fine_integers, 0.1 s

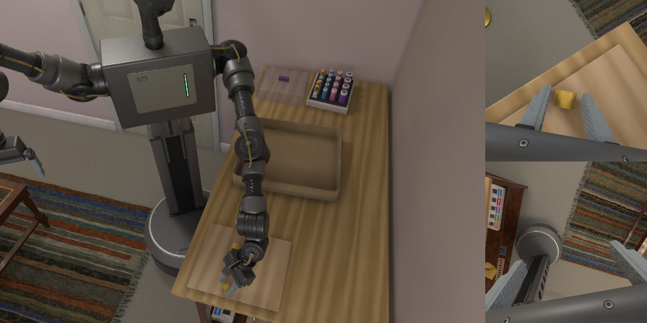R 432 -427 471, 0 0 -100, 0 -100 0, 110. L 702 57 48, 11 -49 -86, -98 -22 0, 40. Base. Camera 1152 -29 1194, -63 19 -75, 29 96 1
43157,-42736,47089,31387,37,-6,11000,70225,5702,4770,21477,-17234,5784,4026,0,0,0

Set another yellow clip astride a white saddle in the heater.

43162,-42761,47076,31384,37,-3,11000,70273,5652,3750,21507,-17271,5767,4026,-5,-19,0
